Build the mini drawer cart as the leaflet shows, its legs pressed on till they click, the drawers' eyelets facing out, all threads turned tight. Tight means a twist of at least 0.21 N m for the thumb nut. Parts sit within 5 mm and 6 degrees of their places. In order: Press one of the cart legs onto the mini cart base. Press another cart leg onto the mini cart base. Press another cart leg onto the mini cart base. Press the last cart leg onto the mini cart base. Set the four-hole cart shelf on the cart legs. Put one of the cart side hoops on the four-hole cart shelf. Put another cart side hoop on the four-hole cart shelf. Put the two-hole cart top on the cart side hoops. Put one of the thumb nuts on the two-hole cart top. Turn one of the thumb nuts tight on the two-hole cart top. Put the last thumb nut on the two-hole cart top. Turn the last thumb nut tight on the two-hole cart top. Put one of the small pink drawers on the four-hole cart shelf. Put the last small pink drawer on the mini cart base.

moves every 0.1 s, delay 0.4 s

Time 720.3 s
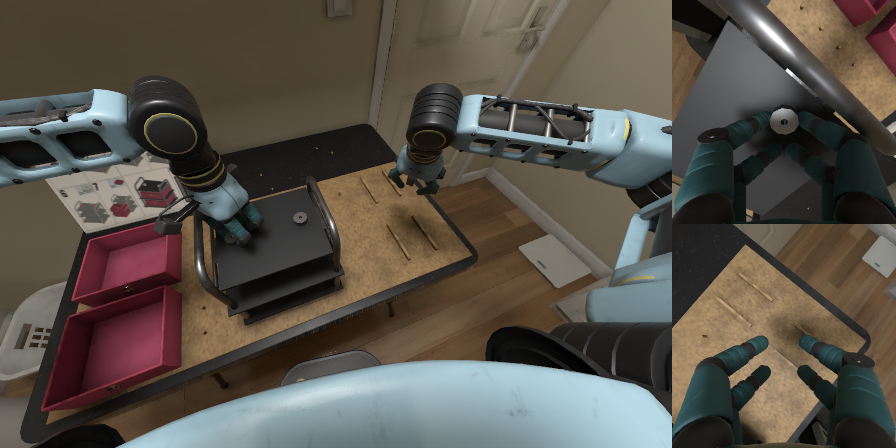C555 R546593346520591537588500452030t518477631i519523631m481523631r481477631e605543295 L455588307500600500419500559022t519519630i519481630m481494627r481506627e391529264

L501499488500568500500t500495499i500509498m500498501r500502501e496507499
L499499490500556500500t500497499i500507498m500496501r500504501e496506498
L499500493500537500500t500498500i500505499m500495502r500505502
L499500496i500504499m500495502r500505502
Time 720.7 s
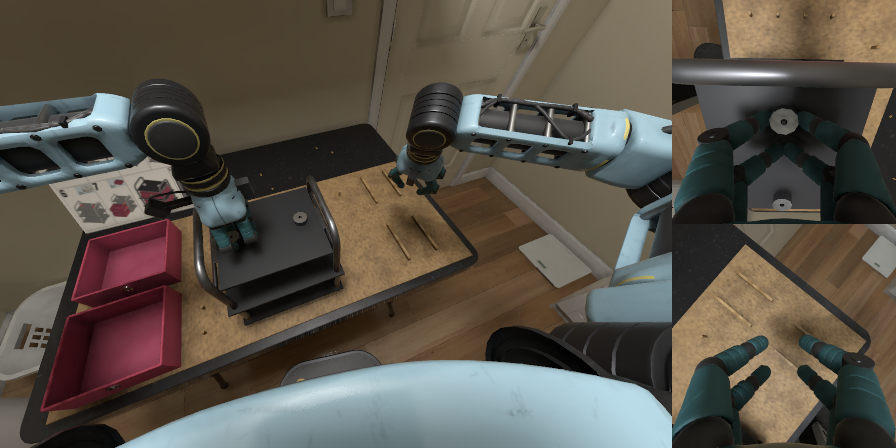C555 R546593346520591537588500452030t518477631i519523631m481523631r481477631e605543295 L456588304500600500482500598022t519519630i519481631m481493628r481507628e391531265

Lt500498500i500503499m500496502r500504502
Lt500498500i500502499m500497501r500503501
Lm500497500r500503500
Lt500499499r500502500
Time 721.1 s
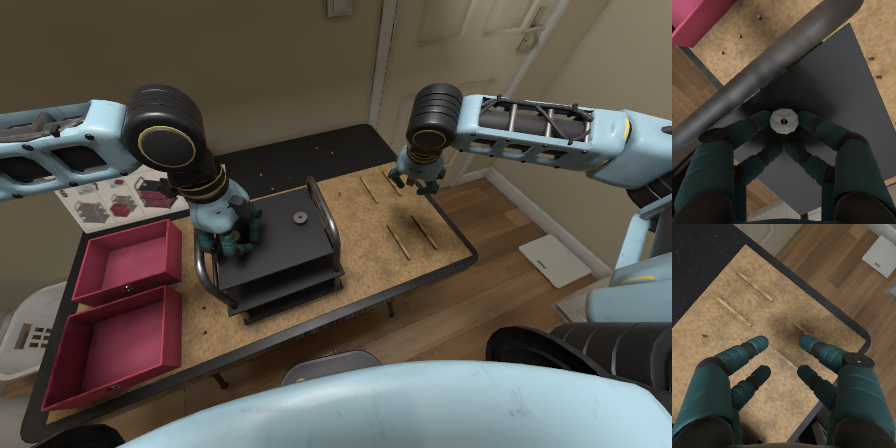C555 R546593346520591537588500452030t518477631i519523631m481523631r481477631e605543295 L456588301500600500531500595024t519520631i519480631m481489629r481511629e390532264

L500500499500499500500t500500499i500502499m500499500
L500500501500491500500t500499500i500501500m500501500r500499500
L500500502500479500500t500501500i500499500m500500501r500500501
L500499506500459500500t500503500i500497500m500498500r500502500
L500500508500442500500t500506500i500495500m500495500r500505500e504493502
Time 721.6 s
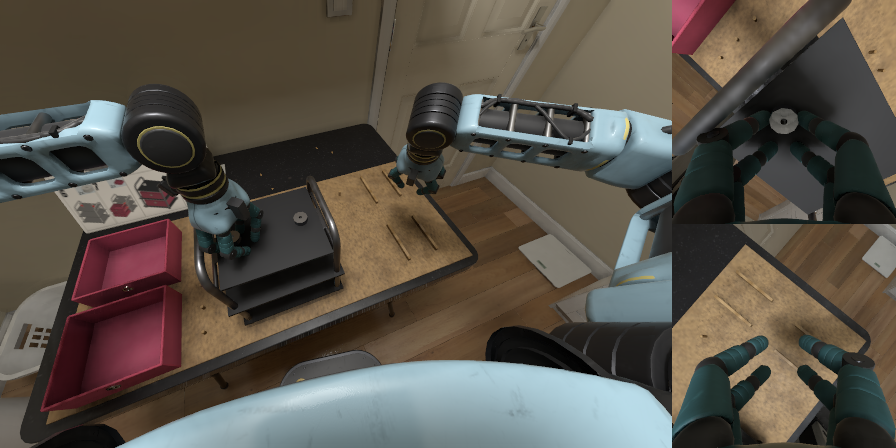C555 R546593346520591537588500452030t518477631i519523631m481523631r481477631e605543295 L456588301500600500533500595025t519520631i519480631m481485630r481515630e390532264

L498500510501430500500t500504500i500495500m500491500r500509500e504491501
L496499510501425500500i500498500m500492500e503491500
L494499509500423500500e501492498
L492499508500426499500m500497500e500494497
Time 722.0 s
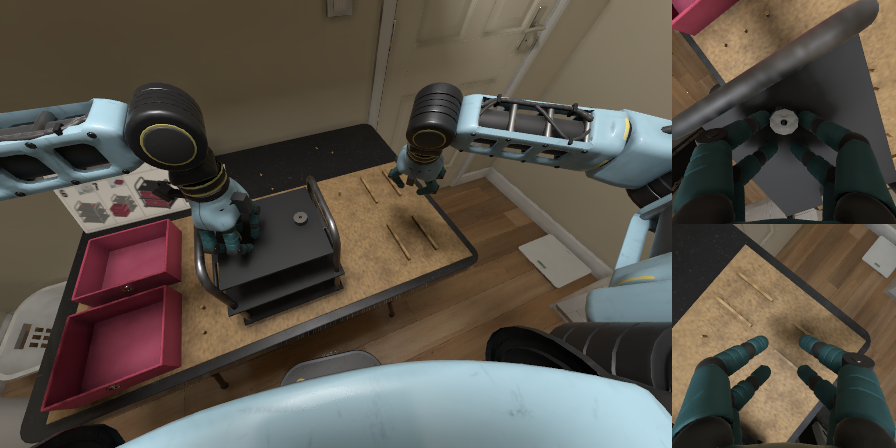C555 R546593346520591537588500452030t518477631i519523631m481523631r481477631e605543295 L456588303500600500498500600030t519523631i519477631m481484630r481516630e390532265

L493500505500445500500
L496500502t500499500r500501500
hold
hold
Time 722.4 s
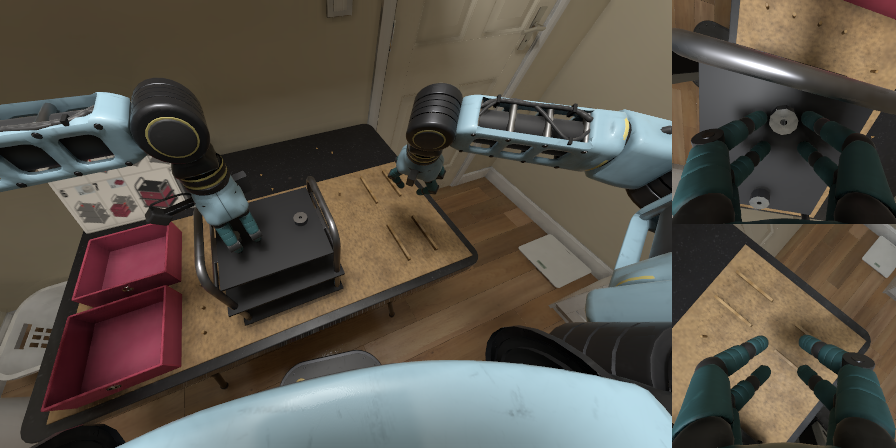C555 R546594346520591537588500452030t518477631i519523631m481523631r481477631e605543295 L455588306500600500426500567034t519525631i519475631m481477631r481523631e391529264

hold
hold
Lt500495500i500505500m500504500r500496500
hold
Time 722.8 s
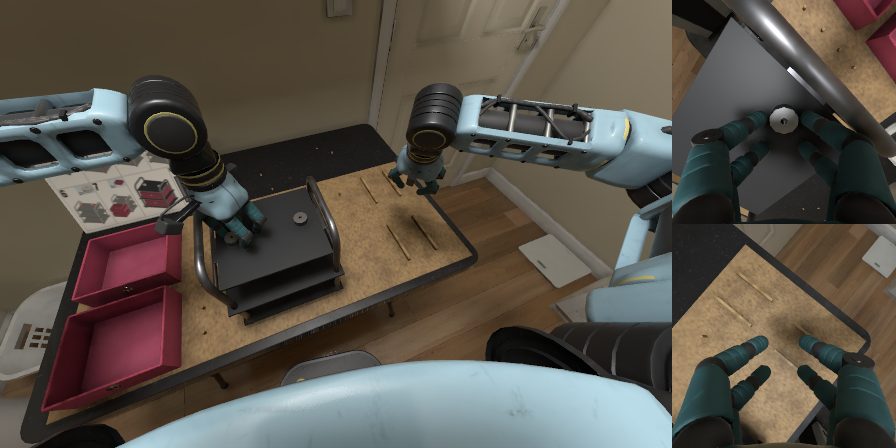C555 R546594346520591537588500452030t518477631i519523631m481523631r481477631e605543295 L454588307500600500411500545033t519524631i519475631m481476631r481524631e391528264

hold
Lt500499500i500501500m500500501r500499500
Lt500495498i500509497m500508498r500492498
Lt500489496i500518493m500516494r500484494
L500500499500503499500t500486494i500522491m500521491r500480492
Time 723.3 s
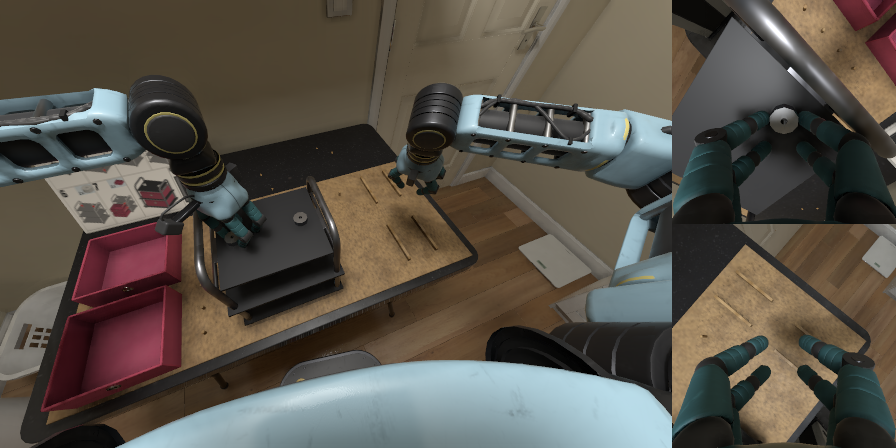C555 R546594346520591537588500452030t518477631i519523631m481523631r481477631e605543295 L454588307500600500411500545026t519521631i519478631m481480631r481521631e391528264

L502499497500520500500m500515493
L505499495500540500500t500485495i500523491m500510496r500490496
L506499492501559500500t500486496i500522492m500506498r500493498e501505503
L506499489500569500500t500487496r500494498e500505502
L504499488500574500500t500488496i500520492m500504498r500496498e498505500
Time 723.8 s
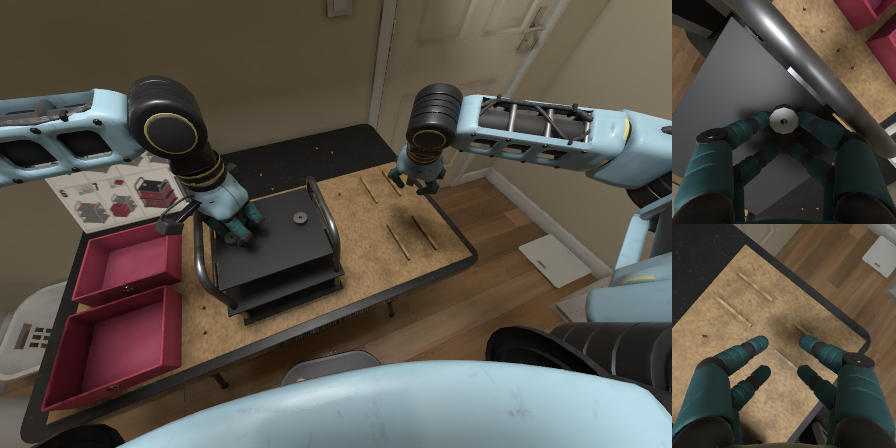C555 R546594346520591537588500452030t518477631i519523631m481523631r481477631e605543295 L454588307500600500411500546022t519519630i519480630m481494626r481507626e391529264

L503499487500574500500t500491497i500516495m500501500r500499500e497507500
L501499488500567500500t500493498i500512496m500498501r500503501e496507499
L499500490500556500500t500494499i500510497m500495502r500505502e496506498
L499500493500537500500t500495499i500508498m500494502r500506502
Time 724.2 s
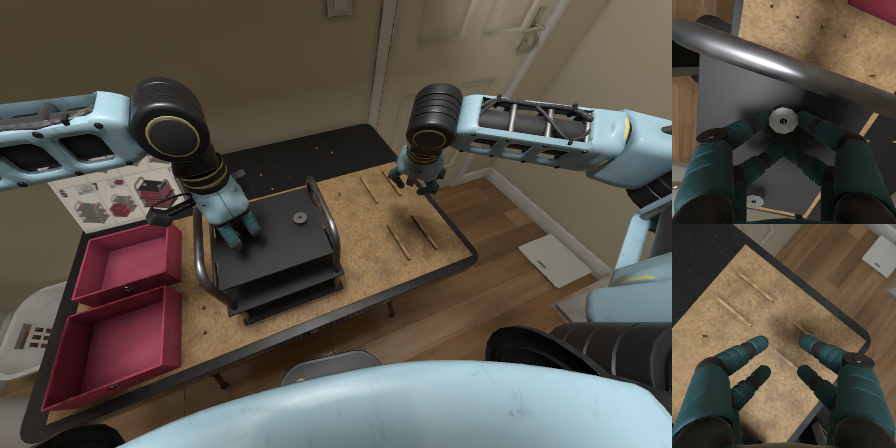C555 R546593346520591537588500452030t518477631i519523631m481523631r481477631e605543295 L456588305500600500454500589022t519518630i519480631m481494626r481506626e391530265

L499500496500520500500t500496499i500507498m500494502r500506502
Lt500497499i500505499m500494502r500506502
hold
hold
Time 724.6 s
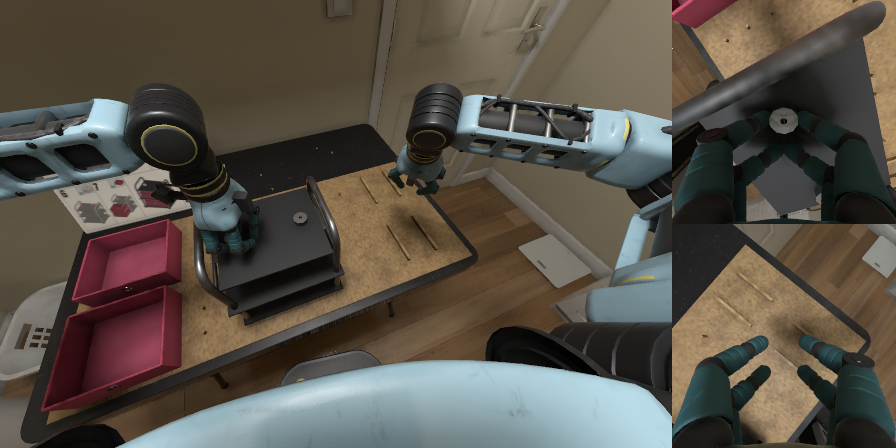C555 R546594346520591537588500452030t518477631i519523631m481523631r481477631e605543295 L457588302500600500522500598023t519519631i519480631m481491627r481509628e390532264

hold
L500500500500491500500t500497499i500505499
L500500502500479500500t500499500i500502500m500501500r500499500
L500500506500459500500t500501500i500499500m500499500r500501500
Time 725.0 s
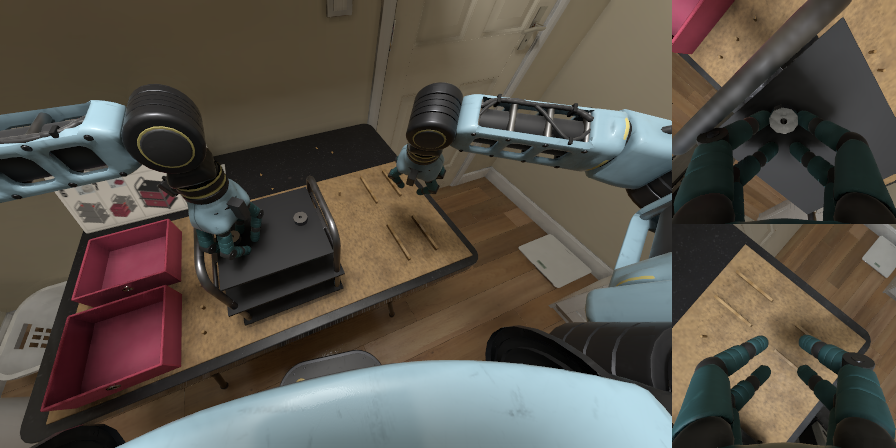C555 R546593346520591537588500452030t518477631i519523631m481523631r481477631e605543295 L456588302500600500533500594024t519520631i519479631m481485630r481515630e390532264

L499500508500442500500t500503500i500497500m500497500r500503500e504494502
L498500510500430500500t500504500i500495500m500495500r500505500e503492501
L496500510501425500500i500496500e503491500
L494500509501423500500t500503500e502493499
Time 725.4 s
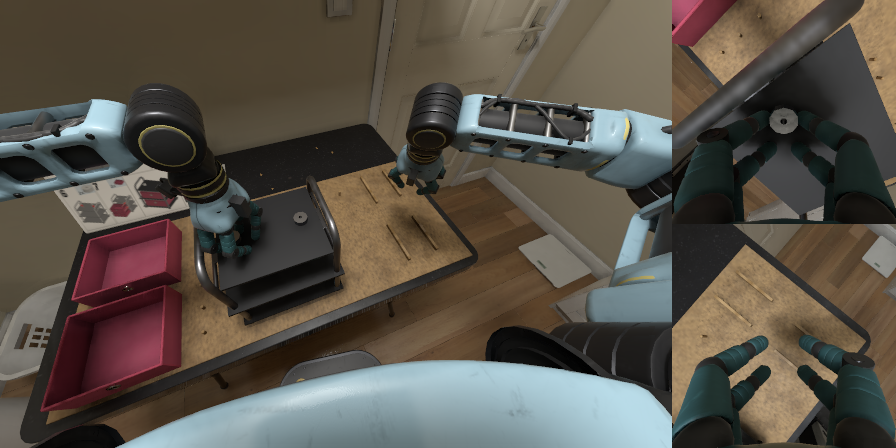C555 R546593346520591537588500452030t518477631i519523631m481523631r481477631e605543295 L456588302500600500515500599025t519520631i519479631m481485630r481515630e390532264

L492500508500426500500i500498500e500493497
L493499505500445500500i500498500
L496499503500468500500
hold
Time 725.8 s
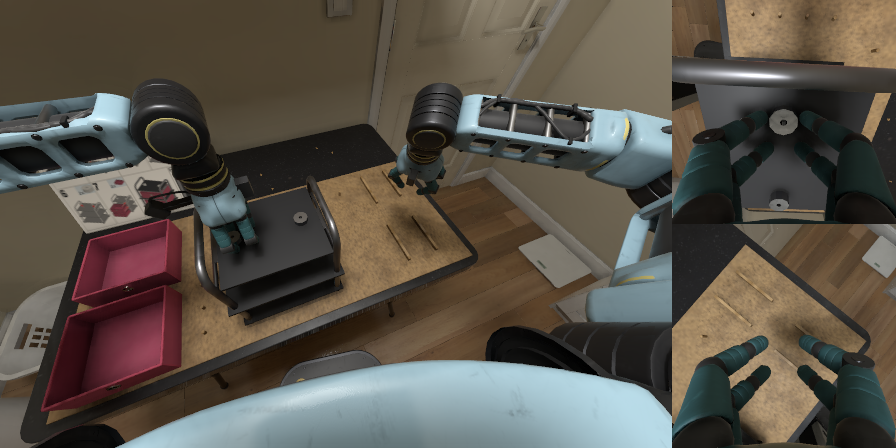C555 R546594346520591537588500452030t518477631i519523631m481523631r481477631e605543295 L456588306500600500442500581032t519524631i519475631m481481630r481520630e391530265

Li500501500
hold
L499500498
Lt500495500i500505500m500501501r500498501
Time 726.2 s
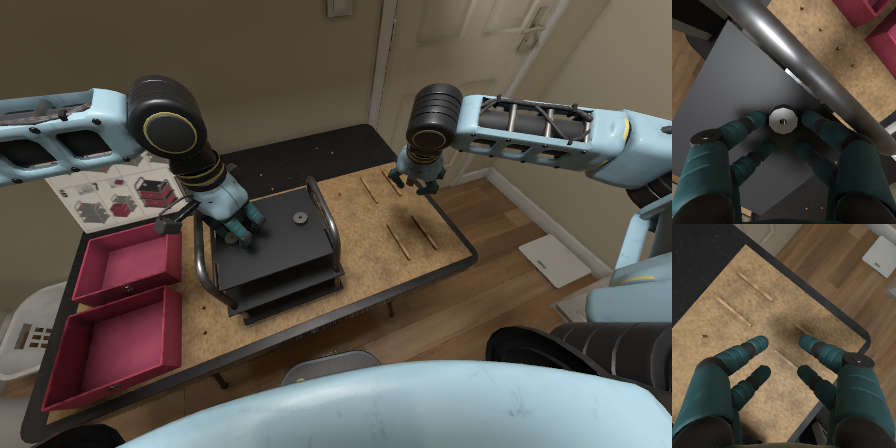C555 R546594346520591537588500452030t518477631i519523631m481523631r481477631e605543295 L454588307500600500411500545035t519525631i519474631m481480630r481520630e391528264

Li500505500
Lt500495500i500505500
Lt500499499
Lt500494498i500510497m500509497r500491497
Lt500490497i500516495m500515495r500485495
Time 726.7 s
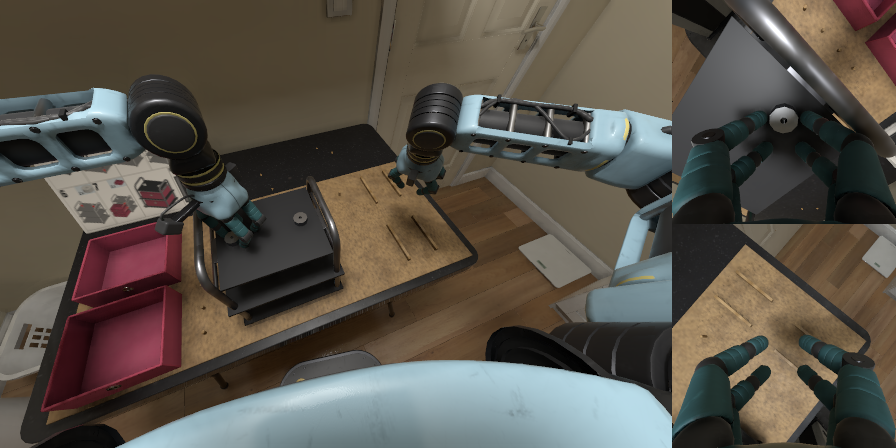C555 R546594346520591537588500452030t518477631i519523631m481523631r481477631e605543295 L454588307500600500411500545028t519522631i519477631m481480630r481519630e391528264

L500500499500503499500t500492498i500512496m500511496r500489496
L502499497500520499500t500494499i500509497m500504499r500496499
L505499495500540500500t500496499i500508497m500498501r500503501
L506499492501559500500t500497499i500506498m500495502r500505502e501505503
L506500490501569500500t500498499i500505498m500495502r500505502e500505502
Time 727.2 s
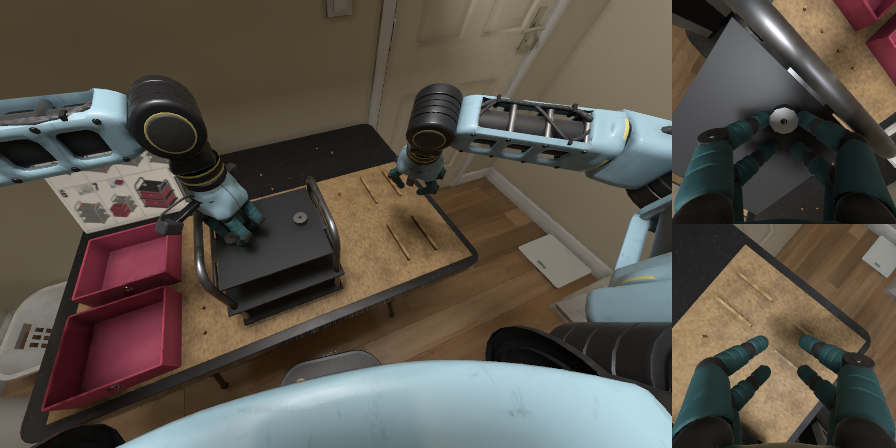C555 R546594346520591537588500452030t518477631i519523631m481523631r481477631e605543295 L454588307500600500411500545021t519518630i519481631m481490628r481510628e391528264

L505500488500574500500i500504499m500495502r500504502e498506501
L503500487500575500500t500498500i500505499m500497501e497507500
L501500488500567500500t500496499i500508498m500501500r500499500e497507499
L500500490500556500500t500494498i500510497m500505498r500496498
